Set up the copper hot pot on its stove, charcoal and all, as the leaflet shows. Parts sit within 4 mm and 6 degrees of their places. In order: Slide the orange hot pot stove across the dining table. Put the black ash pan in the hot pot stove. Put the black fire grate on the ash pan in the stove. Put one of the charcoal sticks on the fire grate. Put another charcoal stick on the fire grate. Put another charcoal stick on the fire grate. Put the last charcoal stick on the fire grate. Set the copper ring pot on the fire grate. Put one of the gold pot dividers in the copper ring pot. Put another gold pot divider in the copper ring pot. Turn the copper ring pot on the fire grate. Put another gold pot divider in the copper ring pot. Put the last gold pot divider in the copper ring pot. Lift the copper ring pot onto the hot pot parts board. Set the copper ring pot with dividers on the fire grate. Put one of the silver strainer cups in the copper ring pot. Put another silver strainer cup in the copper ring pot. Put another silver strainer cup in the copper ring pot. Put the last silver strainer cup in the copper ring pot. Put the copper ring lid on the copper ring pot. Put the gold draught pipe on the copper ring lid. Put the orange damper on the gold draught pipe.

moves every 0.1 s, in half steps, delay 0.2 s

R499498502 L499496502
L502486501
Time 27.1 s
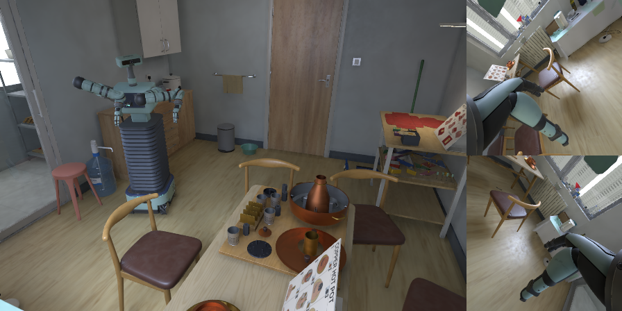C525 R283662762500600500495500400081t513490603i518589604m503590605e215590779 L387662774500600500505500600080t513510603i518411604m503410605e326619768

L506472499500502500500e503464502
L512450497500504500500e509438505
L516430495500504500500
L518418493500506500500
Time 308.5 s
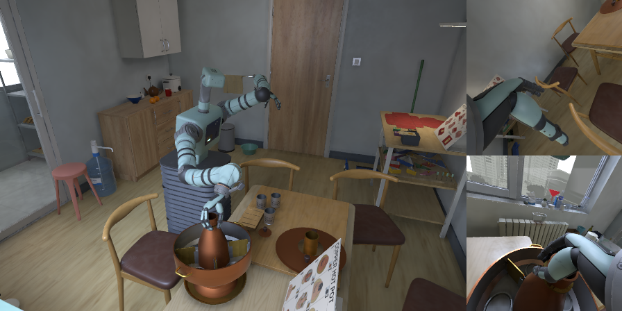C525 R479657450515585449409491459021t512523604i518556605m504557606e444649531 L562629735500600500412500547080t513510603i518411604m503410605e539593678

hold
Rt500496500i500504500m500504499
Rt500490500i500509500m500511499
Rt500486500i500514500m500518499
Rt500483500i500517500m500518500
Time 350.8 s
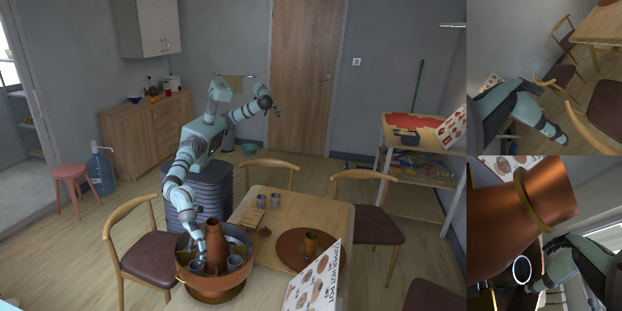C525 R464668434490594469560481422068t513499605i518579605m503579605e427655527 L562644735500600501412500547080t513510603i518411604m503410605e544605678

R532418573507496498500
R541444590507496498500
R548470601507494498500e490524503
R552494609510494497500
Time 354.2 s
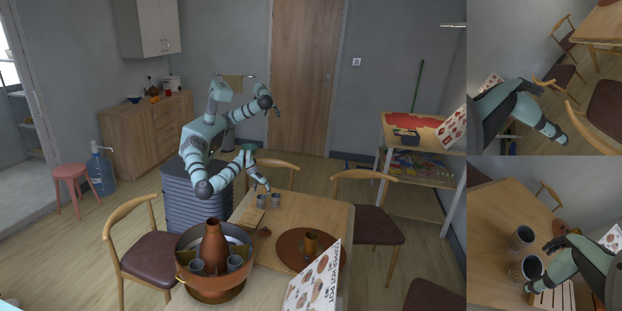C525 R531696568500600500577500436068t513499605i518579605m503579605e460671532 L562644735500600501412500547080t513510603i518411604m503410605e544605678

hold
hold
R500506503t500501500i500499500m500499500
R502518504498500499500
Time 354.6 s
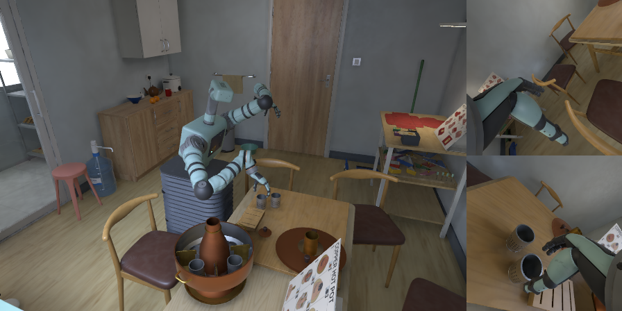C525 R531697567500600500577500436068t513499605i518579605m503579605e460671532 L562644735500600501412500547080t513510603i518411604m503410605e544605678

R500524503
R499528502
R499524502
R499516502
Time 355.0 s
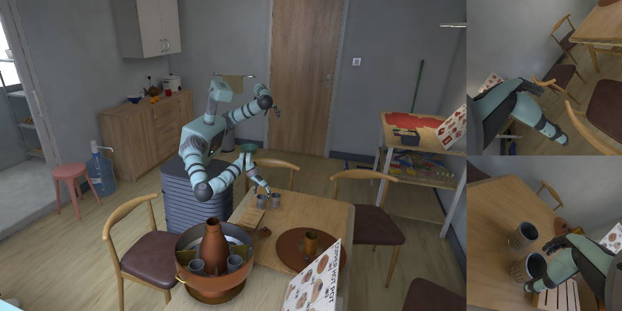C525 R532703567500600500577500436066t513500605i518578605m503579605e459675534 L562644735500600501412500547080t513510603i518411604m503410605e544605678

R499506502
hold
hold
hold
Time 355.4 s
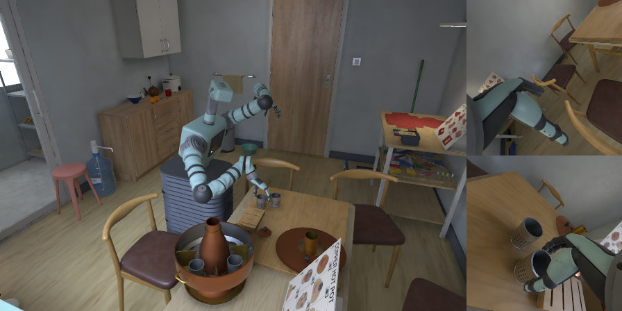C525 R532705567500600500577500436066t513500605i518578605m503578605e458676534 L562644735500600501412500547080t513510603i518411604m503410605e544605678

Rt500505500i500494500m500495500
hold
Ri500495500m500495500
Rt500504500i500495500m500495500
Rt500504500i500495500m500495500
Rt500504500i500495500m500495500
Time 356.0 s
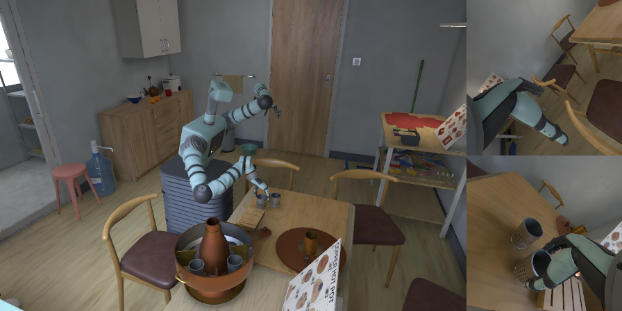C525 R532705567500600500577500436055t513505605i518572605m503572605e458676534 L562644735500600501412500547080t513510603i518411604m503410605e544605678

Rt500504500i500495500m500495500
Rt500499500i499500500m500495500
Rt500502500i500499500m500499500
Rt500509500i500496500m500499500
Rt500515499i500492499m500498499
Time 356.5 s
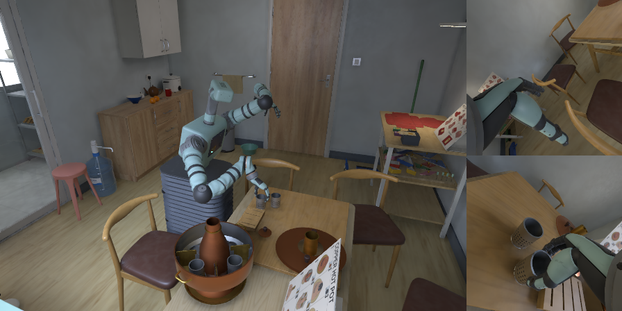C525 R532705567500600500577500436049t513506605i518568605m503567606e458676534 L562644735500600501412500547080t513510603i518411604m503410605e544605678

Rt501515499i500491499m500496499
Ri500490499m500494499
Rt501514499
hold
Rt501515498i499491499
hold
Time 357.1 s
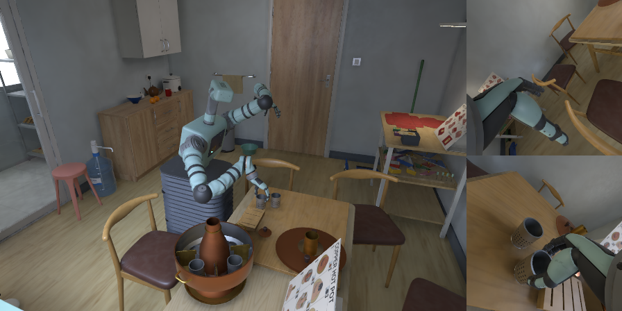C525 R532705567500600500577500436046t513508605i518567605m503567605e458676534 L562644735500600501412500547080t513510603i518411604m503410605e544605678

R497486500
R497464500
R497442498
R495424491e511454489
R488422473500498500500e489454484
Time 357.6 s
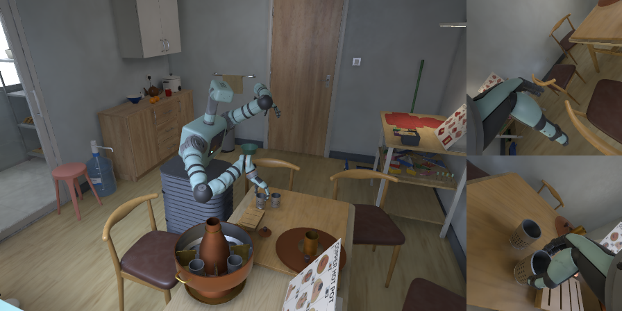C525 R532698567500600500577500436046t513509604i517567605m503567605e460672533 L562644735500600501412500547080t513510603i518411604m503410605e544605678

R476438446e458464480
R466452423500498500500e432474480
R460460411500496500500e417480483
R460462405500496500500e419482490
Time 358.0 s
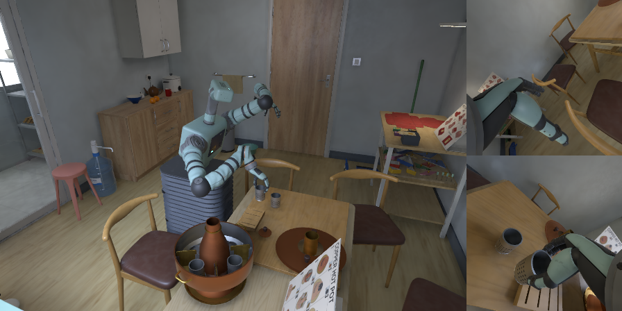C525 R528686559500600500578500437046t513509604i517567605m503567605e451663528 L563645735500600500412500547080t513510603i518411604m503410605e544605678

R460462405e425486495
R461462407499498502500e437490499
R461462407497496500500e449498504
R460464408497496500500e461506505
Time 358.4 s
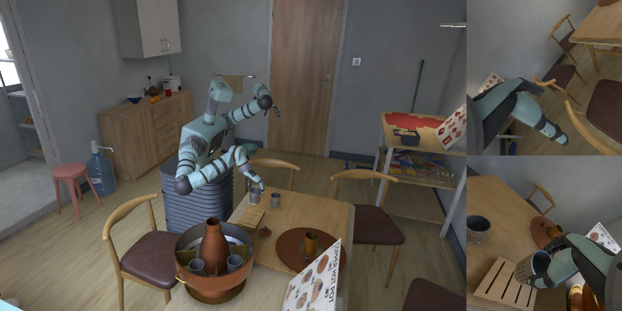C525 R519677535500600501580500440046t513509604i517567605m503567605e433659527 L562644735500600501412500547080t513510603i518411604m503410605e544605678

R458464407499498502500e474508505
R460464405499498502500e482508504
R461462407e492504501
R460464408499498502500e500502500
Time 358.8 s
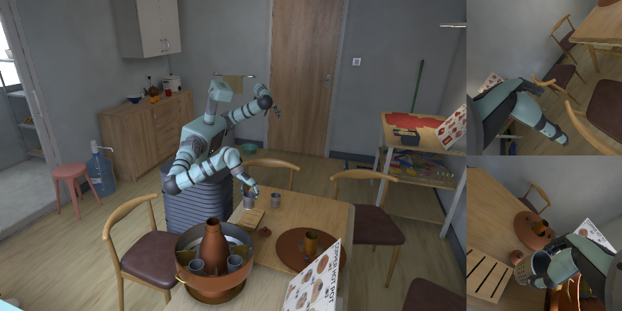C525 R510669514500600501582500442046t513509604i517567605m503567605e425661528 L562644735500600501412500547080t513510603i518411604m503410605e544605678

R460466408499496502500e506500499
R460468405e511496499
R460472405497498500500
R461474409497496500500
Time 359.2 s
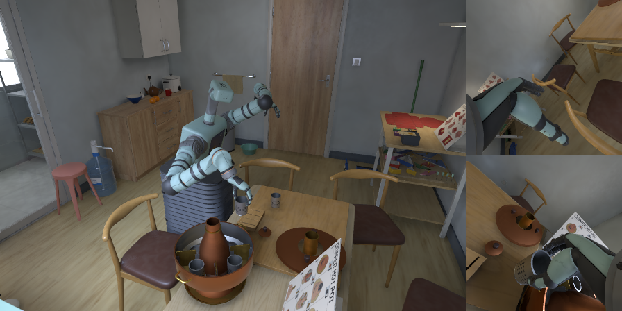C525 R501662492500600501583500444046t513509604i517567605m503567605e426660528 L562644735500600501412500547080t513510603i518411604m503410605e544605678

R463480413
R471500432
R481528460499500502500
R490556480e509540505
